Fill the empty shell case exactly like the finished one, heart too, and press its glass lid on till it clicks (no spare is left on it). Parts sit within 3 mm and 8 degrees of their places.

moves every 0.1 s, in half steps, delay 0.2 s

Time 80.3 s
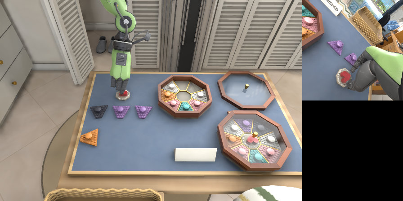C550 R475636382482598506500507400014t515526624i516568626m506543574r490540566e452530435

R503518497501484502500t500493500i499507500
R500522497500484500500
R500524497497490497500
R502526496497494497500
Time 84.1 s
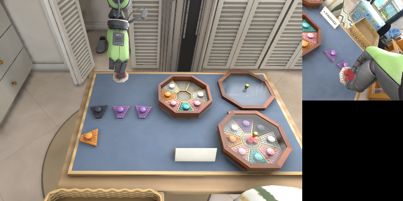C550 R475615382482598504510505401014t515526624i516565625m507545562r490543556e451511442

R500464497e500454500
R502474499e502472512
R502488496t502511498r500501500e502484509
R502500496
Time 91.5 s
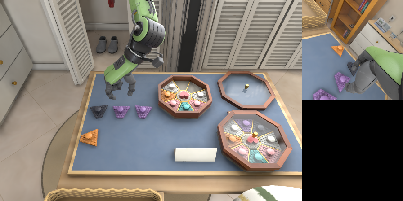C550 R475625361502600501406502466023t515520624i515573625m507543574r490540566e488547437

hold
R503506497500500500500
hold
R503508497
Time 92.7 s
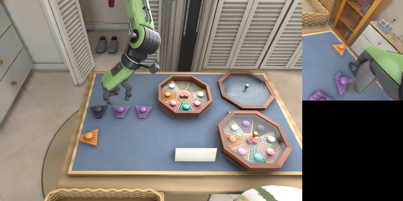C550 R475634361502600501406502465023t515520624i515573625m507543574r490540566e488556437

hold
hold
hold
R503522497500498497500t500502500
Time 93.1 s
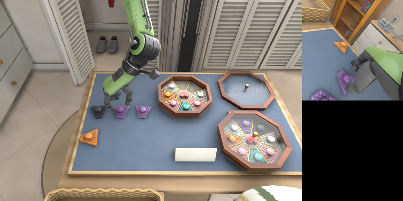C550 R475636361502600501406502465023t515520624i515573625m507543574r490540566e488558437

R503534497t500505500i499496500
R503534497502498496500t500505500
R503524495t500505500
R503516497t500504500i500496500
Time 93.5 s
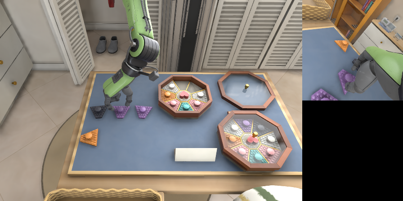C550 R475640361503600501407504465019t515523624i515572625m507543574r490540566e490559436

Rt500504500i500496500
Rt500504500i500496500
Rt500504500i500496500
Rt500504500i500496500
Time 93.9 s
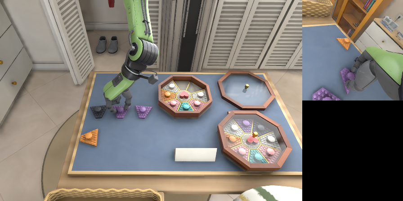C550 R475641361504600501407504464012t515528624i515567625m507543574r490540566e491559435

Rt500504500i501496500
Rt500501500i500499500
Rt501505499i501496499m500500499
Rt501509497i501492497m500500497r500500497
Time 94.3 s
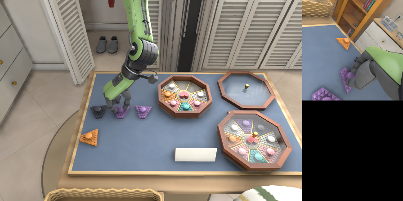C550 R475641361504600501407504464008t515531625i515565626m507543574r490540566e491559436

Rt501511496i502489496
R503508497i501490497m500500497r500500497
Rt500511497i501489497m500500497r500500497
Rm500500497
Rt501511497m500500497r500500497
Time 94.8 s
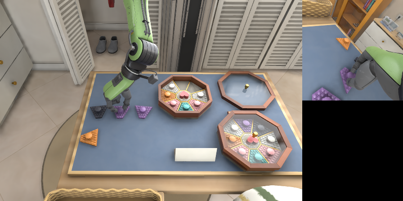C550 R475641361504600502407504464006t515532624i515563625m507544571r490540563e491559435

Rm500500497r500501497
hold
R504496499498498501500m500500497r500501497
R504472499497492505500
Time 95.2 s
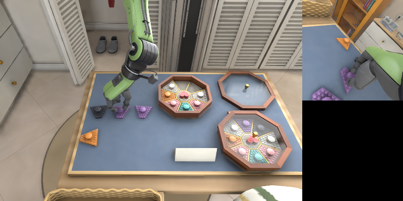C550 R475641361504600501407504464006t515532624i515563625m507544567r490541559e491559435

R504448505493484508500m500500497r500501498
R506428513488476510500
R511428532486468508500
R516436552491462508500m500501499r500501500
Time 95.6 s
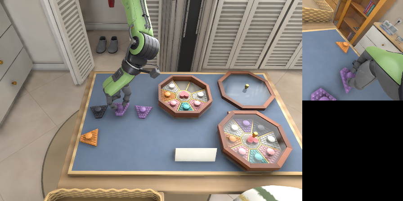C550 R475633362500600498410500457006t515532624i515563625m507544564r490542556e482555442

R521458568495466504500
R523482577502474499500
R520502573503484495500
R518510560505490496500
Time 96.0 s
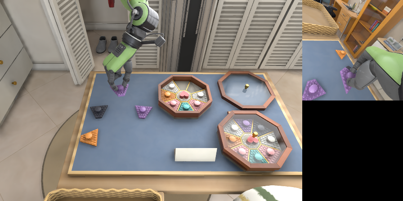C550 R477620373498600492423493437006t515532624i515563625m507545563r490543556e465542454

R513510541505496496500
R506510521
hold
R503508503
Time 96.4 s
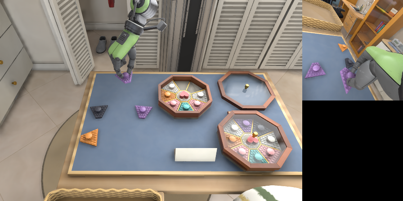C550 R480619383501600495427497432006t515532624i515563625m507545563r490543556e462538458

hold
hold
hold
hold
R503506503
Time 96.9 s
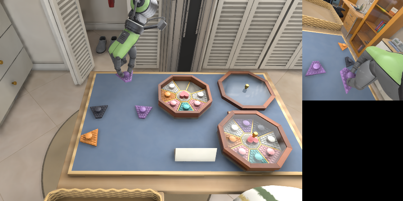C550 R480620384501600495426497432006t515532624i515563625m507545563r490543556e462538458

R501506504
hold
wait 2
B500500504
B500500513
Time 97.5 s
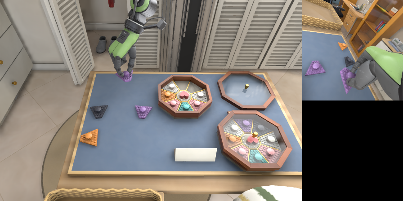C550 R480620384501600495426497432006t515532624i515563625m507545563r490543556e461537458

B500500528
R504506499500498500500 B500500544
R506506498 B500500557
B500500566
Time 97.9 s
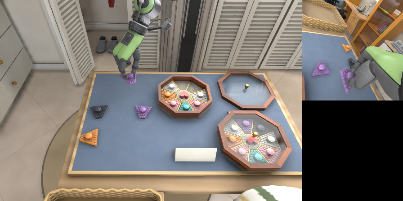C550 R488619379501600495432497427006t515533624i515563625m507545563r490543556e464537451

B500500573
B500500577
R469506471 B500500577
B500500573
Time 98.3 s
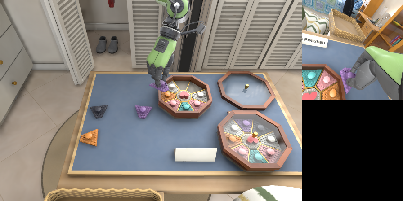C550 R517620370501600494448495414006t515532624i515563625m507545563r490543556e476539433

B500500571
B500500562
R516480520 B500500548
B500500533
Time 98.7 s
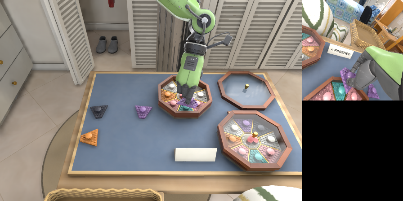C550 R537622356504600497466499406006t515533624i515563625m507545563r490543556e489538416

B500500518
R502506509
hold
hold
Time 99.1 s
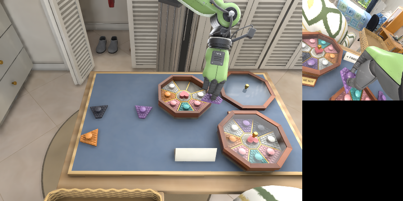C550 R552618359502600496473497404006t515532624i515563625m507545563r490543556e495537411

hold
hold
hold
hold
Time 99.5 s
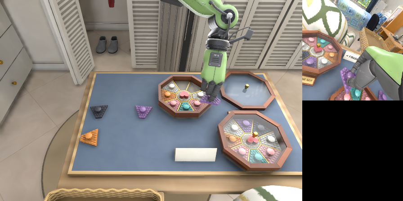C550 R548620358504600496472497404006t515533624i515563625m507545563r490543556e494536411

hold
hold
hold
R486506527503510500500
